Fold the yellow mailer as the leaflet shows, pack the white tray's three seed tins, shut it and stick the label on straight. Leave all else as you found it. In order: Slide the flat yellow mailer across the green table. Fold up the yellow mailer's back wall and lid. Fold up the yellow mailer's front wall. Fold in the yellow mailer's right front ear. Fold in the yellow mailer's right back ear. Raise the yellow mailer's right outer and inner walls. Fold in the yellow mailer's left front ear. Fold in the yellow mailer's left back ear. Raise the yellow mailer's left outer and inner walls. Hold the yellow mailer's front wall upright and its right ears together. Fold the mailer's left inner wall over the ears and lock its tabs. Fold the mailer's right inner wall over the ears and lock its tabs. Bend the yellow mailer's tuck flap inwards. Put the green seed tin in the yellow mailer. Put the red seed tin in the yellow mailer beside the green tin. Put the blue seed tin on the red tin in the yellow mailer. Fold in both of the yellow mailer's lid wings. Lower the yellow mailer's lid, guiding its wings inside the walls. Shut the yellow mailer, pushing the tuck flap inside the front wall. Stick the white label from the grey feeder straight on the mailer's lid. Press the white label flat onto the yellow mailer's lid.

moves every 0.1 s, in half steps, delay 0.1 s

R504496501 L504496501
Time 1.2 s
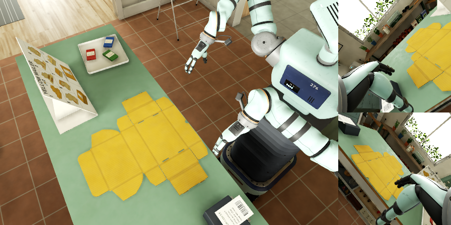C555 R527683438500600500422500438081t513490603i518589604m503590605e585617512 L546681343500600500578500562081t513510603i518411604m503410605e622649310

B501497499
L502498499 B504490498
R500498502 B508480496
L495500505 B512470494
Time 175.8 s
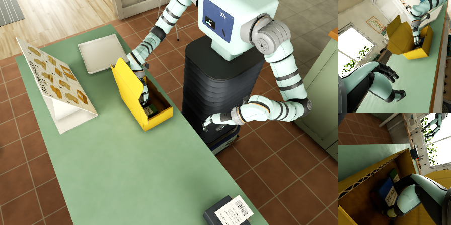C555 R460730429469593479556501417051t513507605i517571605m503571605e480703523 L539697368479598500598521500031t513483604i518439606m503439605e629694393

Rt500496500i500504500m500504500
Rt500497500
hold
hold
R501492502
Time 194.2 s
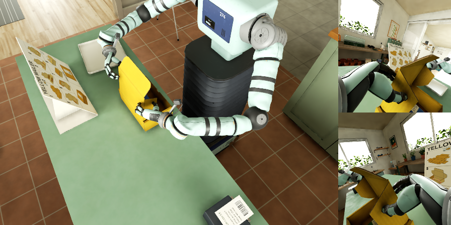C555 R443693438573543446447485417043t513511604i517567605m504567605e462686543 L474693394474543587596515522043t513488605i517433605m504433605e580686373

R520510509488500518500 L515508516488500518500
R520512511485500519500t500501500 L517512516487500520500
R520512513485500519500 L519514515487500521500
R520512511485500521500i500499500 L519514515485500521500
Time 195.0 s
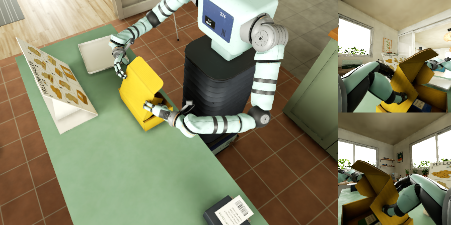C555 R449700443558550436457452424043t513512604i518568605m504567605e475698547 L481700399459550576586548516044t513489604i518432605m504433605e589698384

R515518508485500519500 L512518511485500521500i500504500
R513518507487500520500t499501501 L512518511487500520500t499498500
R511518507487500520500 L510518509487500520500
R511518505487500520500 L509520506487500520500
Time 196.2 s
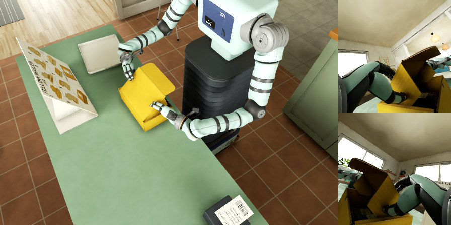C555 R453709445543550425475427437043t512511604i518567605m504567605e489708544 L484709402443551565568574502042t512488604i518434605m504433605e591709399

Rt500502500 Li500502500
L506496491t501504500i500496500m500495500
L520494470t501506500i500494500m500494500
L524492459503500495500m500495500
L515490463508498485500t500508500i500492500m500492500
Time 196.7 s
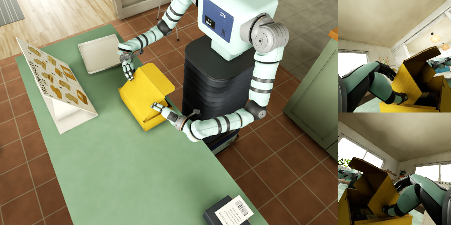C555 R453709445543550425475427437042t512512604i518567605m504567605e489708544 L487708398444551565568573502050t513492604i518430605m504429605e593707396

Ri501498500 L503488470512494476500t499512500i500489500m500488500
R502498500 L495488478518490469500t499512500i500489501m500488500
Rt501501500 L485488486521486462500t500508500
Ri500497500 L476488496523484454500i500497500m500497500
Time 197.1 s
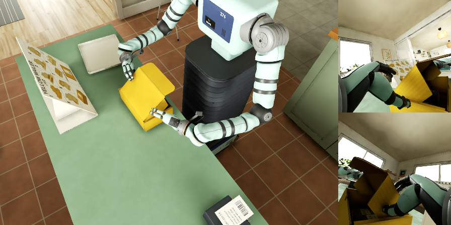C555 R453709445543550425475427437042t512512604i518567605m504567605e489708544 L487707392451554568581557514075t512504605i518417605m504417605e594701387

L471488499525484448500
Ri499497500 L469486499527484449500
L469486499527482449500
L471486501525482446500
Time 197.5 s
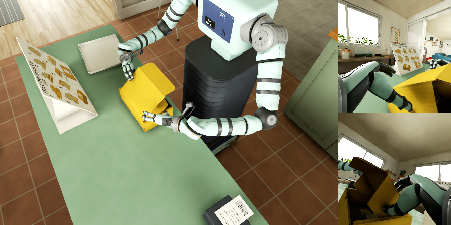C555 R453709445543550425475427437042t513512604i518567606m504567605e489708544 L480705391464556574593518532077t513506605i518416605m504415605e589686373

L469486499527482447500
L469488499527482447500
Ri499496499 L469488501525482448500
L468490505524484450500
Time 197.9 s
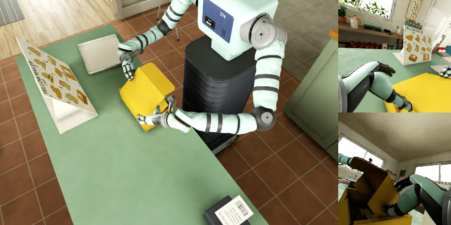C555 R453709445543550425475427437042t513512604i518567606m504567605e489708544 L474703391476552582586472543078t513506605i518416605m504415605e577672366

L469494511523486456500
Rt500501501 L468500521517488465500
Ri500496500 L465506533513490472500
L465512541509494481500
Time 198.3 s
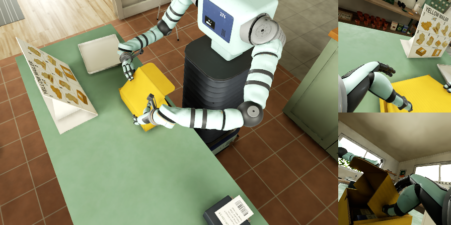C555 R453709445543550425475427437042t513512605i517567605m504567605e489708544 L466703395483545588568441544078t513506605i518416605m504415605e563667367

L466516549504496491500
L468520554
Ri500496500 L475522554498500501500t500498500i500501500
Rt500500499 L482522549495500505500t500495501i499504501m500502500
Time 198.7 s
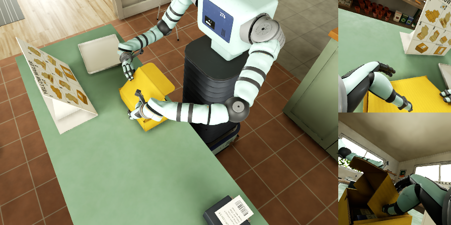C555 R453709445543550425475427437042t513512605i517567605m504567605e489708544 L458707406484543589563435543077t513506605i518416605m504415605e555669372

L490520541494500507500t500499500i500502500
L499518531494500509500t500498500i500502500m500501500
R496496509t500495499i500501500m500505500 L505514522496500509500t500493501i500504501m500502500
R481494526t500492500i500504500m500506500 L505504512t500501500i500499500m500501500
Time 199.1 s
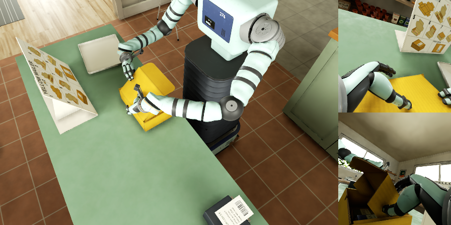C555 R453709446543550425475427437042t513512604i518567605m504567605e489708544 L456712414481546587566440546072t513503605i518419606m504417605e554672375

R480490542501498504500t500503500i500498500m500499500 Lt498495500i500503500m500503500
R492482550503496513500t501511500i500494500m500494500 Lt498491501i500506500m500504500
R512476554504496519500t500503500i500499500m500499500 Lt498487501i500508501m500505500
R528472556504496526500t500501500i500499500m500499500 L504498501t497502499i500496499m500499500
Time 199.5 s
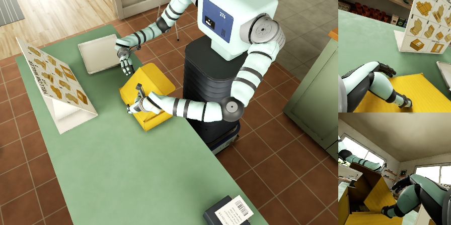C555 R450707455540555427481426435039t513514604i518564606m504566605e488705552 L456713414481546587567441546064t515499606i518424606m504420605e554672375

R542468555507492532500t500498500i500501500m500499500 Lt496507498
R555466552510488537500 Lt495510498
R565468545514486536500 Lt496508498
R569474531517482531500
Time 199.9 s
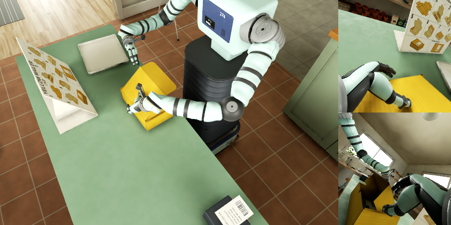C555 R459701467529568433504429430040t513513604i518565606m504566605e492701567 L457713414481546587567441546071t514503604i518419605m504419605e554673375

R569480514519476523500 Lt497503499
R568486500523472514500
R563492484527470507500 Lt498500500
R557498468531470501500 Lt498499500
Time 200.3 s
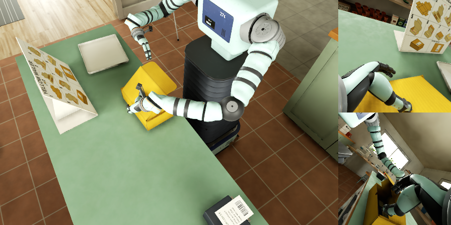C555 R474698470528582450527444422040t513513604i518565606m504565605e484693570 L456713414481546587567441546075t512506604i518418605m504419605e554673375

R551500459532472495500 Lt498498500
R548498456532478493500
R542496453531482491500 Lt498497501
R537492449527488490500 Lt498497501
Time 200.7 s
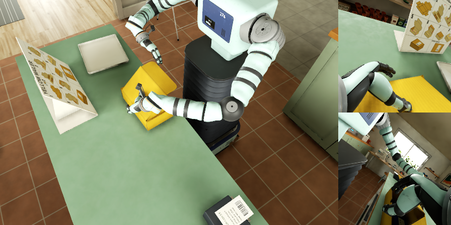C555 R485699462537590477541462417040t513513604i518565606m504565605e468687557 L456713414481546587567441546074t512505604i518418605m504419605e554673375

R533488446527492490500 Lt498497501
R530488445527494490500 Lt498496500
R523490456520496493500e476488428
R513492479509498496500
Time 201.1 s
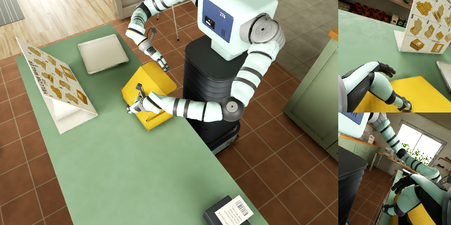C555 R492697451545589499544476413040t513513604i518565606m504565605e460683540 L457713414481546587567441546072t512503604i518418605m504419605e554673374

hold
hold
Lt498498501
Lt499499501
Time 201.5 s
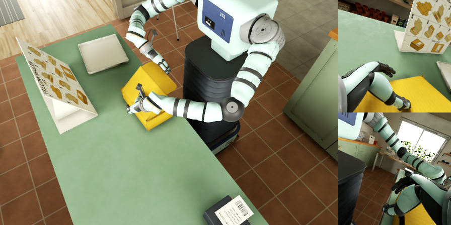C555 R493697450546589501544478413040t513513604i518565606m504565605e459683539 L457712414481546587567441546071t512502604i518418605m504419605e554673374

hold
hold
hold
R502498500 L505498503500498498500
R500502500 L509496504501498494500
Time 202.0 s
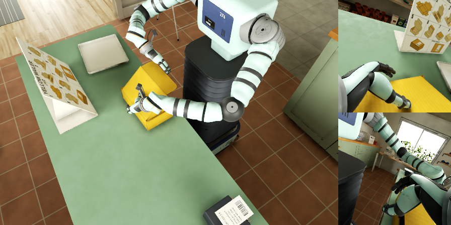C555 R493697450546589501544478413040t513513604i518565606m504565605e459683539 L457713414481546587566441546070t513502605i518418605m504419605e555672374

R499504498 L509496504503500495500t498500499
R499504498500498502500 L510496502503500497500t498501499
R499506498 Lt498502499
R499506498500500502500 L506498501500500498500t497503499
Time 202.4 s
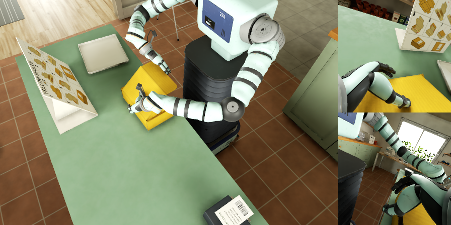C555 R492698449546589501545478414040t513513604i518565606m504565605e460683538 L458712415482545588564437545069t514500605i518418605m504419605e555672374

R499508498497502503500 Lt497503499
R497510495497502505500m499501500 Lt497504499
R495512495497500505500m498501500 L503498503500500500500t496504499
R493516496496500507500
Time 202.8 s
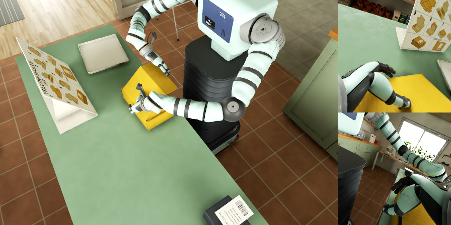C555 R492701449543590499546477414039t513513604i518565606m505565605e461685538 L459712415482545588563437545071t514502604i518418605m504419605e555672374

R493518496496502507500
R491520494494502509500 L501498502t495503499
R489520493494502509500m498501500 Lt494503499
R488522491494502509500
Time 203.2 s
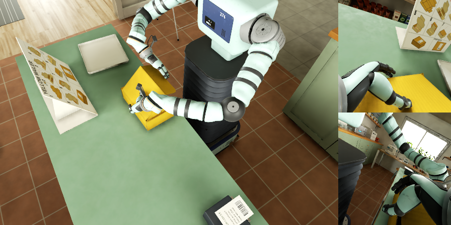C555 R490706447537593495548476415040t513513604i518565606m504565605e463687539 L459712415482544588563436545071t515502604i518418605m504419605e555672374

R486522490495502511500m497501500 L503500503500500502500t493503500
R486518488495504513500t500503500i500497500m498498500
R487514487498506516500t500505500i500495500m499495500
R487512487502510519500i500495500m500495500 L503500503498500501500t492503499
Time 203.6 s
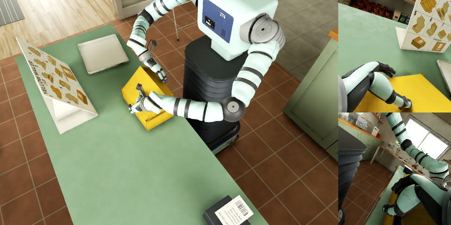C555 R487711445529595491549477416037t513514604i518564606m503564605e464689538 L458712415482544588563436545071t515502605i518418605m504419605e555672374

R489508485505512522500t500504500i500496500m500496500 L505500503497500503500
R491506486509514523500t500501500m500499500 L505500503497500505500t491502498
R495504488509514521500t500506499i500495499m500498499e494496480 L505500503497502505500
R496500491507512520500t500511498i500492498m499497499e496496481 L505500503494502507500t490502498
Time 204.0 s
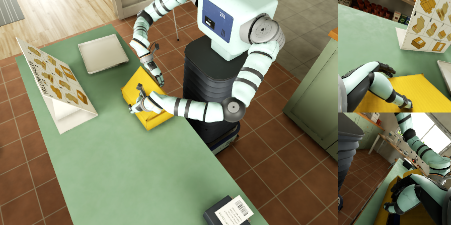C555 R484714442513599495544489411029t513518604i518559606m504559605e463688534 L459712415481545588564438545072t515503605i518418605m504419605e556672373

R498498491504510517500t501513497i500491498m499496499 L505500503494500507500
R499498494501508513500t500498501i500503501m499501501 L505502503494500507500t490501499
R502498499500504510500m499503501 L507504506494500509500t489501499
R502496500496502507500t499492502 L507502506493500511500t489500499
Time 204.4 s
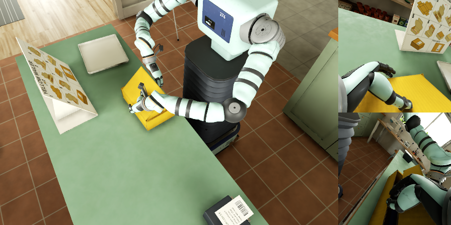C555 R483714441502600497540497408017t513526603i518554605m504556605e463688533 L459712415479546586566442547073t514504604i518418605m504419605e557673373

R501496502497500505500m499504501 L507502504494502509500t489499499
R501498502497500505500 L505502503494502509500t490500499
R504498501497500505500 L505504503491500510500t490500499
R504498501495500503500 L505504503491500510500
